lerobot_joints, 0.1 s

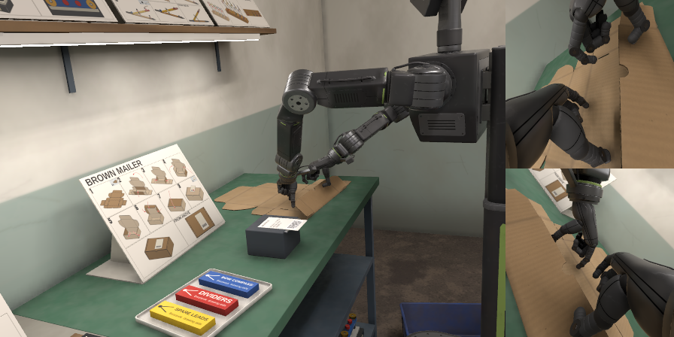R joints 62 38 -96 108 10 -46 70, 505 -36 45, 24 11 -96, 82 51 26, 34, tips 15 7 91, 13 70 92, 5 37 62, -8 34 55, -18 33 50. L joints 97 16 -146 83 64 -1 46, 549 59 13, 1 0 -100, -60 80 0, 47, tips 10 1 104, 12 -81 105, 5 -36 62, -8 -34 56, -18 -33 50. Torso joints 741. Base. Camera -210 1387 517, 55 -80 -24, -83 -54 -9
{"right_j1.pos": 61.7, "right_j2.pos": 38.2, "right_j3.pos": -96.2, "right_j4.pos": 108.3, "right_j5.pos": 9.9, "right_j6.pos": -46.4, "right_j7.pos": 69.6, "right_grip.pos": 42, "right_thumb_x.pos": 15.0, "right_thumb_y.pos": 7.0, "right_thumb_z.pos": 91.3, "right_index_x.pos": 13.3, "right_index_y.pos": 70.1, "right_index_z.pos": 91.8, "right_middle_x.pos": 5.2, "right_middle_y.pos": 36.7, "right_middle_z.pos": 62.4, "right_ring_x.pos": -8.2, "right_ring_y.pos": 33.8, "right_ring_z.pos": 55.3, "right_little_x.pos": -18.0, "right_little_y.pos": 32.7, "right_little_z.pos": 50.0, "left_j1.pos": 96.7, "left_j2.pos": 16.1, "left_j3.pos": -146.2, "left_j4.pos": 83.2, "left_j5.pos": 63.8, "left_j6.pos": -1.2, "left_j7.pos": 46.4, "left_grip.pos": 59, "left_thumb_x.pos": 10.4, "left_thumb_y.pos": 1.1, "left_thumb_z.pos": 103.6, "left_index_x.pos": 12.1, "left_index_y.pos": -81.1, "left_index_z.pos": 104.7, "left_middle_x.pos": 5.2, "left_middle_y.pos": -36.4, "left_middle_z.pos": 62.4, "left_ring_x.pos": -8.1, "left_ring_y.pos": -33.5, "left_ring_z.pos": 55.7, "left_little_x.pos": -18.2, "left_little_y.pos": -32.8, "left_little_z.pos": 50.5, "t1.pos": 741.1, "forward.pos": 0.0, "left.pos": 0.0, "turn_left.pos": 0.0}

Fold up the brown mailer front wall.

{"right_j1.pos": 61.4, "right_j2.pos": 37.1, "right_j3.pos": -96.1, "right_j4.pos": 105.7, "right_j5.pos": 9.7, "right_j6.pos": -44.8, "right_j7.pos": 69.4, "right_grip.pos": 39, "right_thumb_x.pos": 11.0, "right_thumb_y.pos": 10.0, "right_thumb_z.pos": 90.4, "right_index_x.pos": 13.3, "right_index_y.pos": 70.2, "right_index_z.pos": 91.8, "right_middle_x.pos": 5.2, "right_middle_y.pos": 36.7, "right_middle_z.pos": 62.5, "right_ring_x.pos": -8.2, "right_ring_y.pos": 33.8, "right_ring_z.pos": 54.8, "right_little_x.pos": -18.5, "right_little_y.pos": 32.7, "right_little_z.pos": 50.2, "left_j1.pos": 94.2, "left_j2.pos": 15.8, "left_j3.pos": -146.4, "left_j4.pos": 81.0, "left_j5.pos": 63.5, "left_j6.pos": -0.1, "left_j7.pos": 46.1, "left_grip.pos": 40, "left_thumb_x.pos": 14.0, "left_thumb_y.pos": -5.4, "left_thumb_z.pos": 104.5, "left_index_x.pos": 13.9, "left_index_y.pos": -68.1, "left_index_z.pos": 106.3, "left_middle_x.pos": 5.2, "left_middle_y.pos": -36.4, "left_middle_z.pos": 61.7, "left_ring_x.pos": -9.0, "left_ring_y.pos": -33.6, "left_ring_z.pos": 55.7, "left_little_x.pos": -18.0, "left_little_y.pos": -32.8, "left_little_z.pos": 50.7, "t1.pos": 739.6, "forward.pos": 0.0, "left.pos": 0.0, "turn_left.pos": 0.0}
